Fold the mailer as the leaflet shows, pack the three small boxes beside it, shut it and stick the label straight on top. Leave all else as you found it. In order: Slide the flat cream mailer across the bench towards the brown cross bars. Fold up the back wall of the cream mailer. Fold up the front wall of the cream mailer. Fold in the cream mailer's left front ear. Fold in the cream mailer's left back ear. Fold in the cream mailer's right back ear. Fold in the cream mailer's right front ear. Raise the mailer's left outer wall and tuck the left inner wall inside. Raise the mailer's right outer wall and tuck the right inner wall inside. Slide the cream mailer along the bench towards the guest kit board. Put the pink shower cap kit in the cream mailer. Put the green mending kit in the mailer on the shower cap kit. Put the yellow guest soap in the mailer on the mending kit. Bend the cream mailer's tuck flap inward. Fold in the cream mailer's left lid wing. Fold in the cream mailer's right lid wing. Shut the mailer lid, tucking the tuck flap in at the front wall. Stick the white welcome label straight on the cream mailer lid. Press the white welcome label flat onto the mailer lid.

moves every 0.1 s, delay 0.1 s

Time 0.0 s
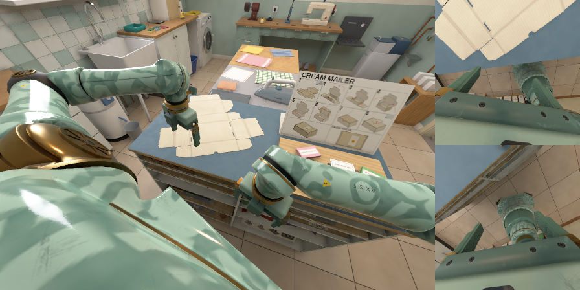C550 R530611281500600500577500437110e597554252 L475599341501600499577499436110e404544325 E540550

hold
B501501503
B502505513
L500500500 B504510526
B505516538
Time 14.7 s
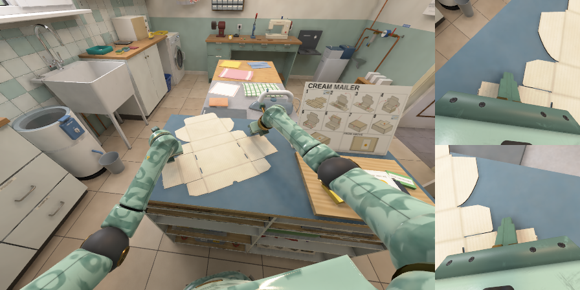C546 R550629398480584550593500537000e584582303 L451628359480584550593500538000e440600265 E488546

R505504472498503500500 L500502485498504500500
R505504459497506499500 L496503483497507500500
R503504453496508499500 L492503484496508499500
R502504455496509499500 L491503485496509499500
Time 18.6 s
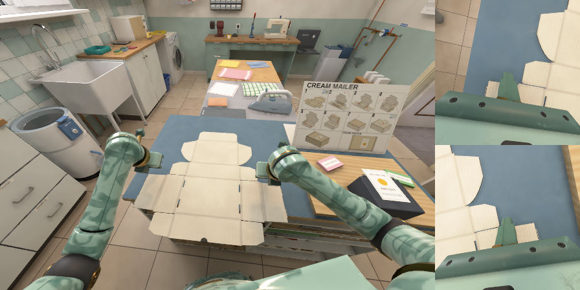C546 R550623327504591542599500489000e606597269 L445621338505591542599500489000e425605253 E488546

B497535438
B498537434
B498535436
B498530445
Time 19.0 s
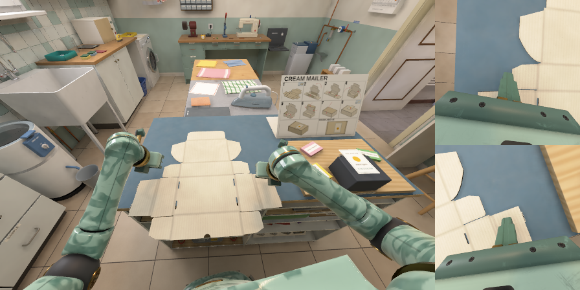C546 R550622327505590542599500489000e607597269 L445620338505591542599500489000e426605253 E488546

B498522460
B499512478
hold
hold
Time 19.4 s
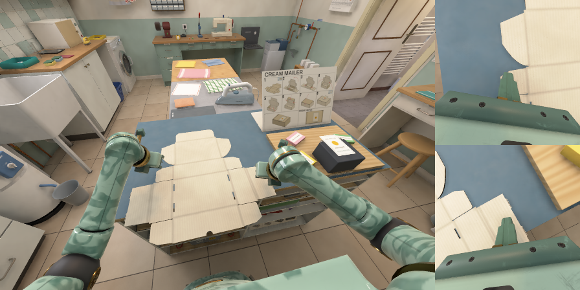C546 R551622327505590542599500489000e607597269 L445621339505591542599500489000e426605254 E488546

hold
hold
hold
hold
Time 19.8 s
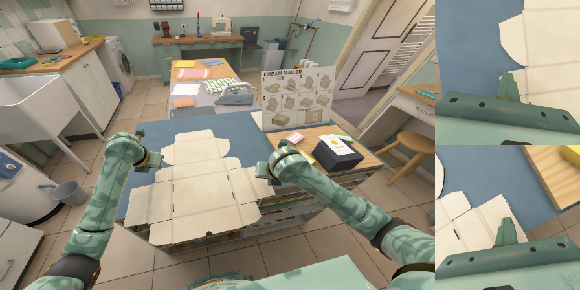C546 R550622327505591542599500489000e607597269 L445621338505591542599500489000e426605253 E488546

R498500498 L500499500499499499500
R487499489500497500500 L496498499493493492500
R474498479499494500500 L493497498487487485500
R468498474498492500500 L492497498484484481500
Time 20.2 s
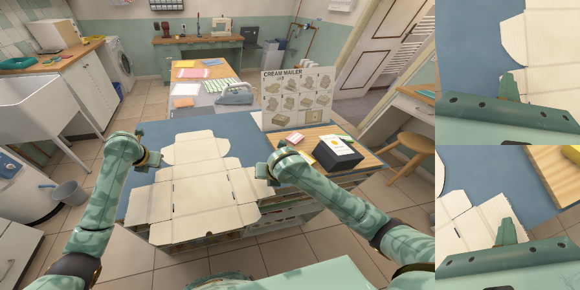C546 R548622325504591542600500491000e605598269 L444620338507592539600496493000e427605254 E488546

R467499474498492500500 L491496499483484481500
R467499474499492500500 L492495500483484481500e488483518
R467499474499492500500 L492494500483484481500e469479514
R467499474498492500500e478507508 L490494499483484480500e465478510
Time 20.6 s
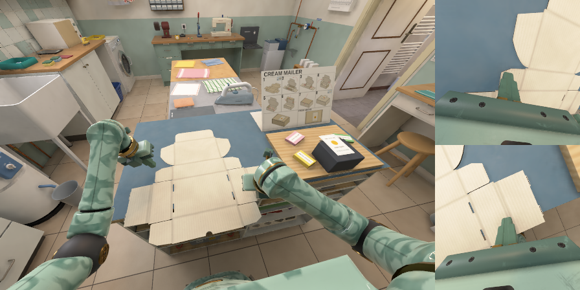C546 R535622314499591541600500502000e596604269 L441619338526595520593470519000e427600262 E488546

R466499473498492500500e482499519 L490493499483483480500
R467498474498492500500e484493526 L492493500483483480500
R469499474498493500500e483491528 L493493500483484481500
R474502478498494500500e484492523 L492493500483484481500
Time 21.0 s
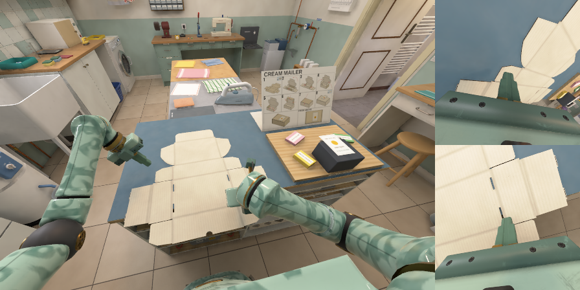C546 R521621304495592539599500514000e588604275 L437617338549587505574455549000e416591266 E488546

R479506482499495500500e488495516 L491492501483484481500
R488511489499497500500e496497507 L492492502483484480500
R495515496e504497503 L493492502483484480500
R499516499e507499499 L494494501483483481500
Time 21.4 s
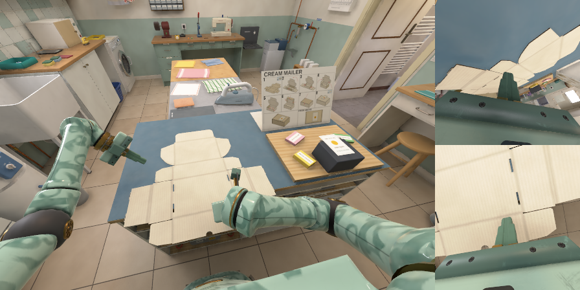C546 R512624296493593537598499521000e583602282 L434614339571570499547454575000e412585269 E488546

R500514500e507501497 L495497501484484482500
R500511500e506501496 L497502500484484481500
R500509501e505500497 L500505499484484481500
R500509501e504500498 L503510498483484482500
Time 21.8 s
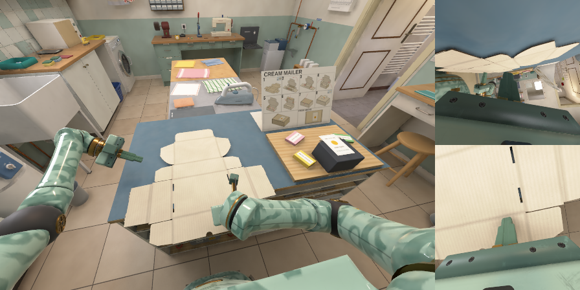C546 R512630296492593537598500521000e585602282 L431613339588548503515466593000e409583270 E488546

R501509501e504500499 L505513498483485482500
R500508501e504501499 L506515497484485482500
R500508501 L509514498485485483500
R500505500 L520510502490490489500
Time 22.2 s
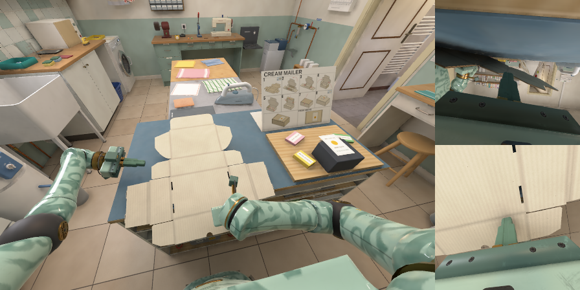C546 R512633297492593537598500521000e586602281 L433618338596525514488490599000e410588266 E488546

L533503506
L540500509
L540500508
L537500508
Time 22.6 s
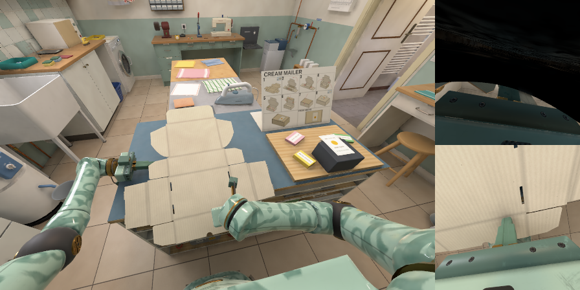C546 R512634297492593537598500521000e586602281 L445620340596518521479500598000e416595263 E488546

R500498501 L532498507
R496488503503500501500 L520496504
R490478506507500502540 L507495500
R478474515509500502540 L500495499
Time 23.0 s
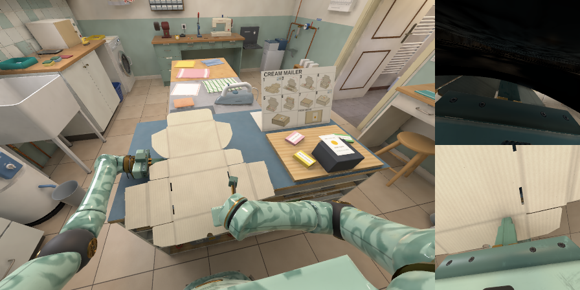C546 R511633297492592538598500521000e585602281 L457619343596518521479500598000e423598262 E488546

R468476524510500502540
R461481531510500502540e464493520
R460487532510500502538e467488523
R465498528509500502500
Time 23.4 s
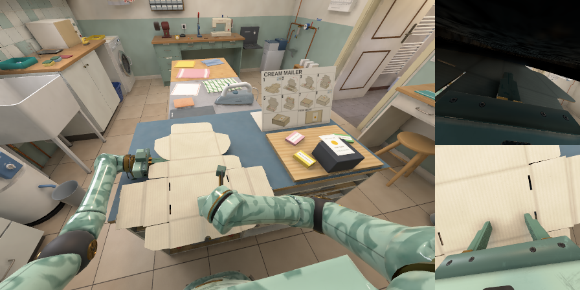C546 R500623306490586550598500521080e573602286 L458618343596518521479500598000e423598262 E488546

R473508521508499502500
R485512512505499502500 L500500498
R494511504
R499511501 L501501497
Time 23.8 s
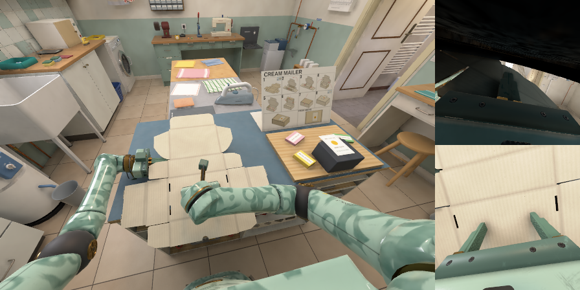C546 R488625315487580559598500521093e565598292 L457619343596518521479500598000e423598262 E488546

R500513500 L501501497
R500514500 L501502496
R500515499 L502502495500500501500
R500514499 L502501495
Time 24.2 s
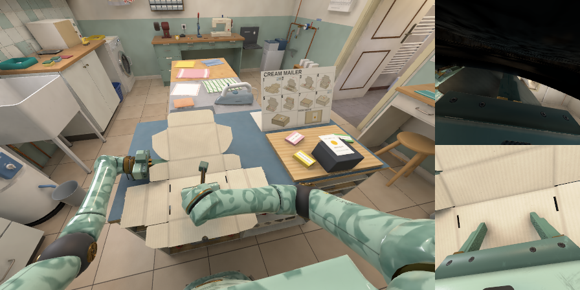C546 R488627316486579560598500522093e566598292 L458620342596518521479500598000e423599261 E488546

R500513499 L502500495500501501500
R500512498
L501500499
hold
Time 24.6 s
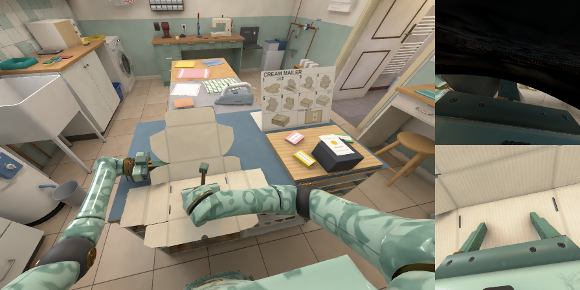C546 R488628316486579560598501521093e566598292 L458620340596519521479499598000e422601259 E488546

hold
L500495490499504502500
L500489481499508504500
L500486476499511504500
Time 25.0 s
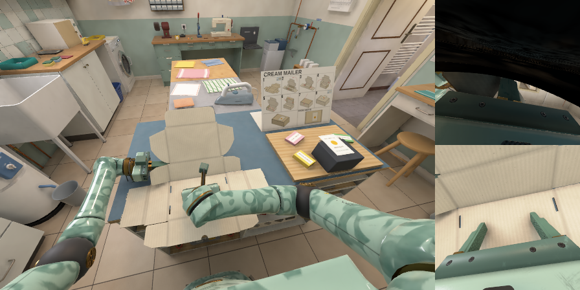C546 R488628316486579560598501522093e566598292 L458620339596520519481500598000e422601258 E488546

L501486476499512503500
L502487476500513502500e491499496
L503489475500512502500
L504494476500509503500
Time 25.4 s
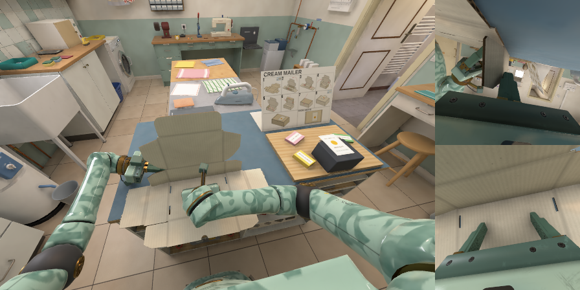C546 R487628316486578560598501522093e566598292 L459614329597525503497500600000e417601255 E488546

L503499481500506503500
L498503500500501499500
L492505521499497496500
L485510530499493496500
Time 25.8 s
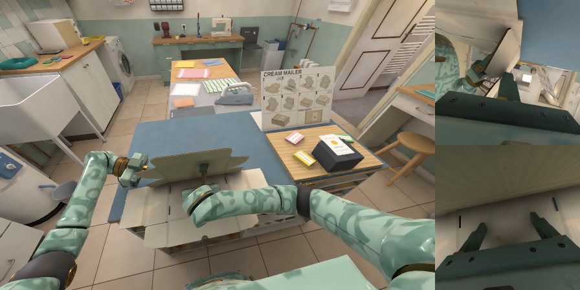C546 R487628316485578560597501522093e566598292 L460613323596528496504499600000e415601253 E488546

L480512528499490498500e505493514
L471511518500488500500e499497503
L463506510500489501500e490497496
L455502502500491502500e481495492
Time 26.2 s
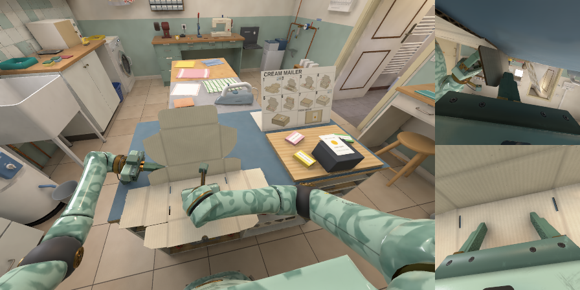C546 R487628316486579560598501522093e566598292 L452617333597524508492500600000e416598259 E488546

R500510499 L455498494500493503500e478497486
R498504496497502499500e493502498 L470497474499492502500e482514460
R495497492496504499500e486505495 L489496454500490501500e491528434
R495495492491503498500e485505494 L507499442500489500500e504532421
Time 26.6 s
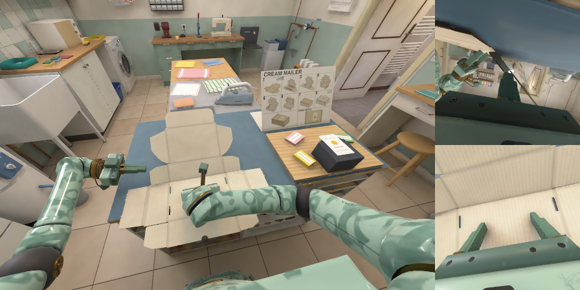C546 R487628315486579560598500522093e566598292 L435617329594528520480500598000e408599250 E488546

R498495496487502497500e488501497 L520501439500490499500e517527422
R502499499483501496500 L530505441500491498500e528522425
R503501501482501496500 L535507443501491498500e537516427
R503502501481500497500 L535508443501491498500e545509429
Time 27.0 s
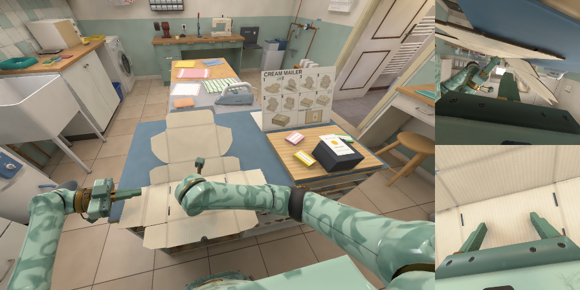C546 R486626314491589546598500519094e560599291 L442617305590527534465500594000e414611218 E488546

R502502500482500497500 L536507442500492498500e552501431
R502503500485500497500 L537508443500492498500e558493435
R501505500489500498500 L538510446501492497500e563485440
R501506500494500499500 L539514453503494495500e563480452
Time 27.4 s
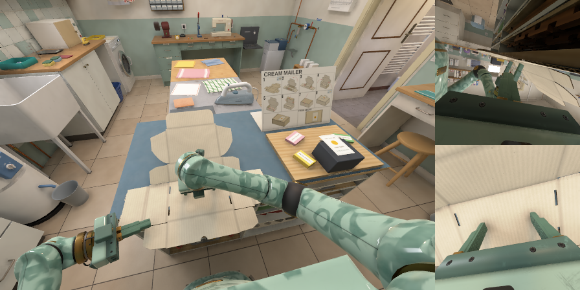C546 R487627314496597522598500519094e558596293 L456620282585525546453500588000e435612189 E488546

R500505499 L540518461504496494500e558478467
R500504500 L529526477504498493500e540487487
R500505500 L514533494504499492500e518501507
R500506500 L502525513503500493500e500512520
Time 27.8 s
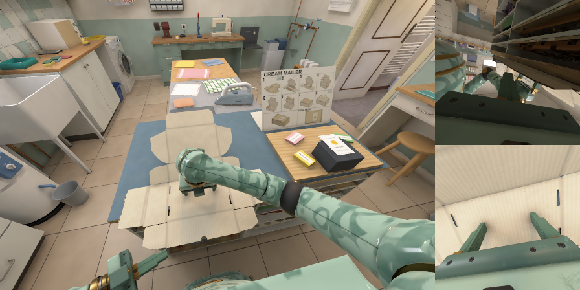C546 R487629314496598517598501519094e557596293 L470627267583516553446499584000e457604175 E488546

R500508500 L497510526502500496500e492515525
L497501523e492511519
L498499511e497504508
Le500501502
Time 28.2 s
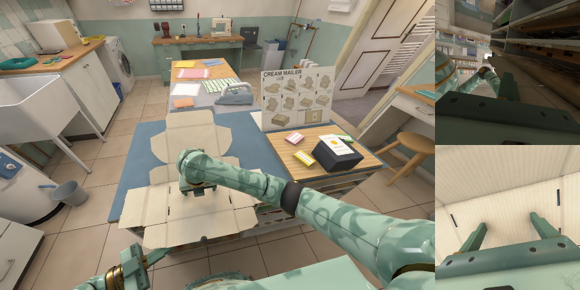C546 R487629314496598517598501519094e557597293 L470634274584508554446500584000e456609183 E488546

hold
hold
R500509500 L499490499
R500510500 L497478498
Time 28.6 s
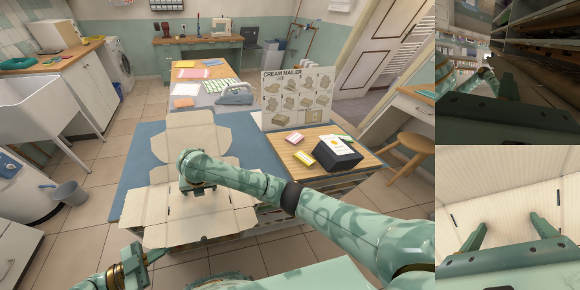C546 R487629314496598517598501519094e557597293 L470634274584509554446500584000e456609184 E488546

R500511500 L496472502e495497493
L496471508499500501500e495501500
L496473516499500502500
L495476521498500503500
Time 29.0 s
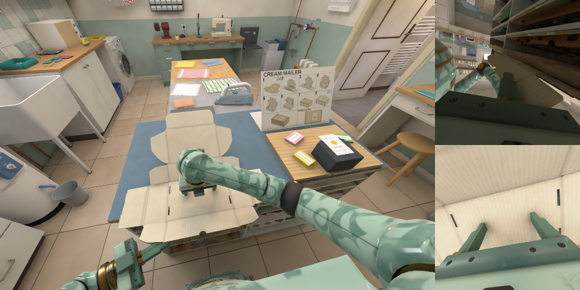C546 R487629314496598517598501519094e557597293 L469624275584511554446500584000e455608182 E488546

L494480526498500504500
L494482528497500505500e485510523
L494487529496499506500e486510527
L494494530496499507500e485510529
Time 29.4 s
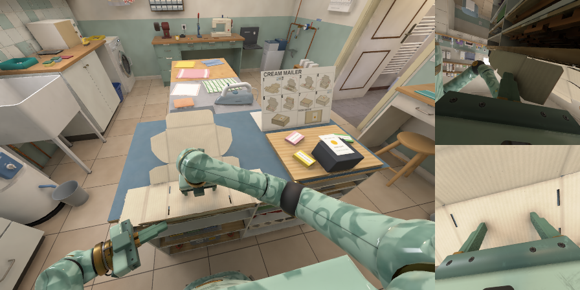C546 R487629314496598517598501518094e557597293 L467616284583519553447500585000e448612189 E488546

L494504530495499508500e486509529
L494512528495499509500e489506527
L497506508e496501507
L501494483499500501500e501496483
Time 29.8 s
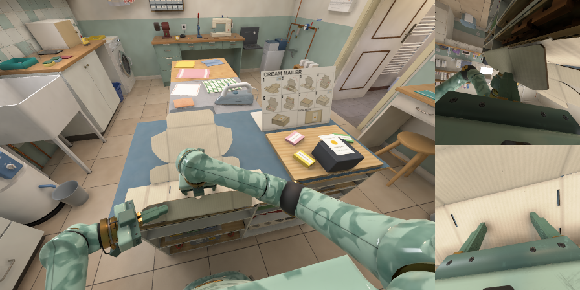C546 R487629314496598517598501518093e557597293 L465616295580532551446500584000e442615200 E488546

L498498466497502505500e494492471
L491511463493505512500e481490472
L482520472490507516500e470492484
L476521483490507516500
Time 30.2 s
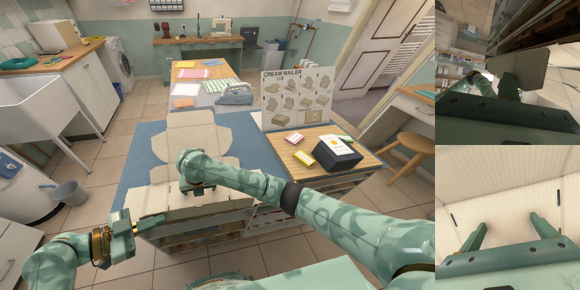C546 R487629315496598517598501518093e557597293 L464616285578541547449499586000e438613192 E488546

L474518493492506515500
L475514501494506513500
L483505512496505508500e472499522
L493496522498504503500e479502531
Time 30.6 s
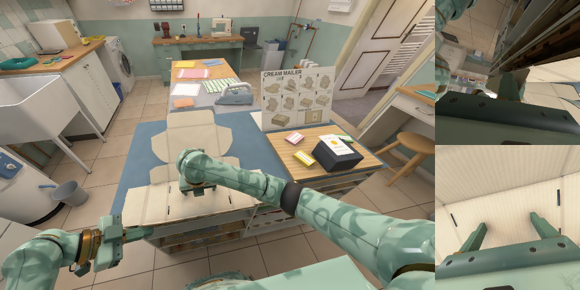C546 R487629314496598517598501518093e557597293 L455624281571562534457499590000e423610193 E488546

L500492527499508501500e479501539
L504492527500513500500e477498545
L510492525500512500500e485498542
L517493521500508500500
